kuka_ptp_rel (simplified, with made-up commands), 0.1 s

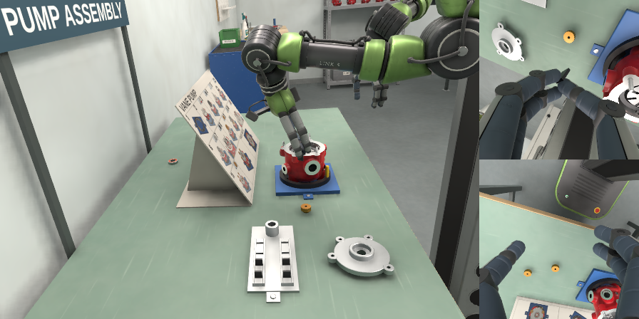R joints -63 -45 130 -34 -107 -59, 161 -194 1000, 0 0 -100, -47 88 0, 82, tips 0 -51 145, 12 49 146, -12 49 146. L joints -5 -6 104 25 -106 121, 351 185 997, -39 26 -88, 18 -92 -35, 0, tips 0 7 144, 12 -6 146, -12 -3 145. Torso joints 842. Base. Camera 328 933 1319, 20 -89 -41, -98 -18 -9

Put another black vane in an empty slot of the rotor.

R: GRIP(82.9)
L: PTP_REL {A1 -4.69, A2 0.13, A3 -0.01, A4 -0.18, A5 0.71, A6 2.11}
